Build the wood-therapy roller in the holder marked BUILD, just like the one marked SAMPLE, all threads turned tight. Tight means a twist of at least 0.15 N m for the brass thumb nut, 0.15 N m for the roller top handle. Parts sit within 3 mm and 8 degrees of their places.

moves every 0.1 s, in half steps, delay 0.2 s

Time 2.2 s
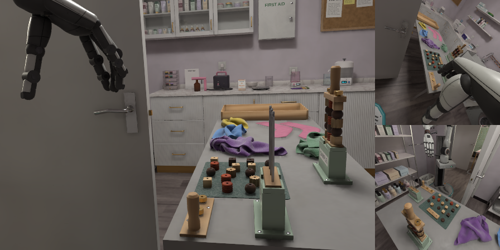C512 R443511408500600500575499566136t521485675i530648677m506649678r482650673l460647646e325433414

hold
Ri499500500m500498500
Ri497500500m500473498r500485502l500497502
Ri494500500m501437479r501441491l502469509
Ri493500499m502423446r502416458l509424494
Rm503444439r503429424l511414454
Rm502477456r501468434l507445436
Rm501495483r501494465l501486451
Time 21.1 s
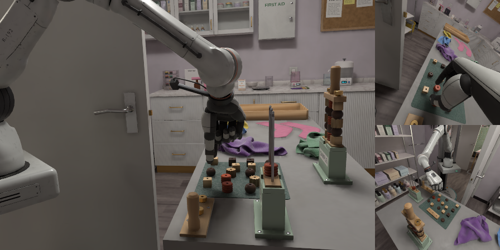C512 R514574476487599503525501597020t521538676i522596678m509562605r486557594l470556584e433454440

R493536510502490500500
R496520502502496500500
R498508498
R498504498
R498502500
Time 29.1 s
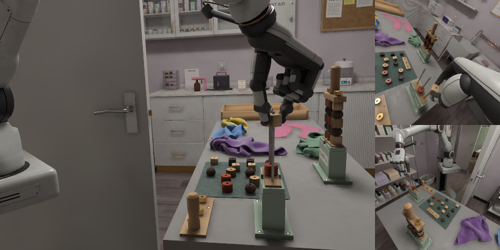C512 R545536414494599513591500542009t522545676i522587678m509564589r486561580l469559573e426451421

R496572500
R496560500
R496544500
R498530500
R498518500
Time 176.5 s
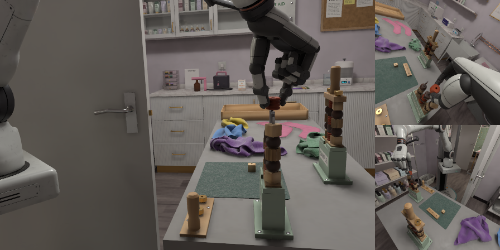C512 R547525424494599513591500542013t521542676i522589678m509564589r486560580l469560572e424449426

R498500500
hold
hold
R496498502
R496508502
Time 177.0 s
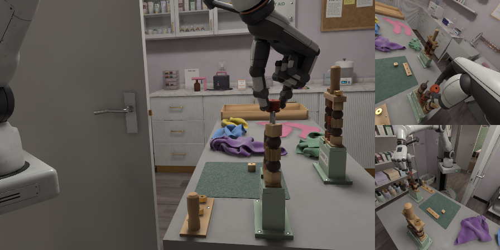C512 R547525424494599513591500542013t521542676i522589678m509564589r486560580l469560572e425449425

R496526500
R498538500
R498538500
R498528500
R496518500
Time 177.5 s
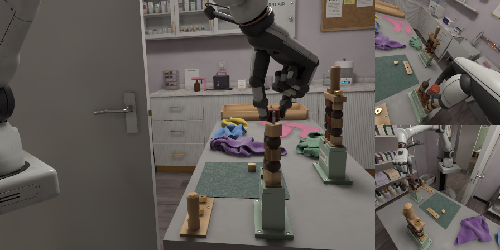C512 R547533424494599513591500542013t521542676i522589678m509564589r486560580l469560572e426450425

R496508500
hold
hold
hold
R498500500t500507498i501493498
R498502500t500499500i500499500
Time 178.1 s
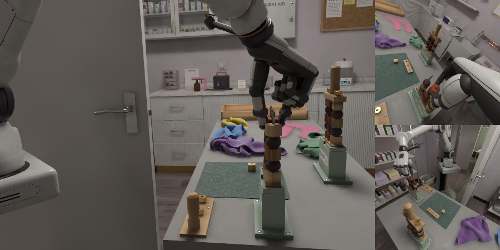C512 R547536424494599513591500542013t521542676i522589678m509564589r486560580l469560572e426450425

R498502500i500501500
R498494500t500499500i500502500
R498466500t500499500i500502500
R498436506500502500500t500498500i500503500
R497426526500506500500t500498500i500502500
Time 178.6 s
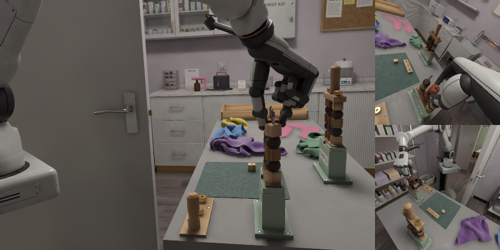C512 R547534424494599513591500542017t521540676i522592678m509564589r486560580l469560572e426450425

R499440552500512500500i500502500m500497504r500499502l501498504
R500470580500516500500i500502500m500499505r500497509l500498504
R502496600500518500500m500499511l501497508
R502518604498518500500t501499500m500501507r500499504l500499505
R500534600498518500500m500500505r500500503l500500504
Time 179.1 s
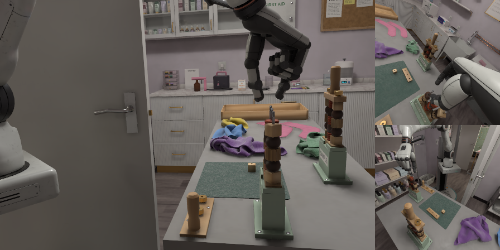C512 R548522440496599514595500531019t521538676i522595678m509562595r486557587l469557577e420445433

R499552594500518498500m500500503r500500503l500500502
R499564584500516498500m500500503r500499504l501500502
R498572578500516498500m500500503r500500503l501500502
R500574576500518498500m499500503r500500503l501500502
R498574578500518498500m499500503
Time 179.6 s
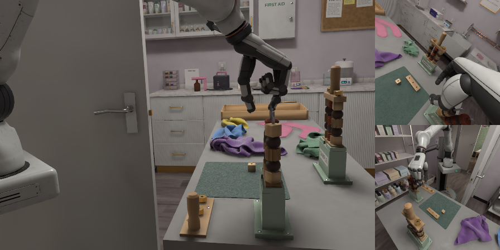C512 R550537465498599513599501515020t522538676i522596678m509562602r486557592l469557582e420445442

R498574578500518498500m500500503l500499501
R498574576500518498500m500500502l500499501
R500574576500518498500
R500574576500518498500
R500574576500518500500
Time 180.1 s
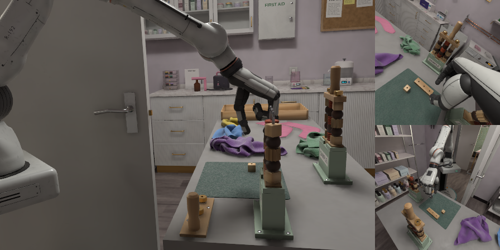C512 R551558486500599514600500497020t522538676i522596678m509562605r486557594l469556584e427450452

R498572574500518500500
R500568568500518498500
R499560552500514498500
R500552532500510498500
R499534514502508498500
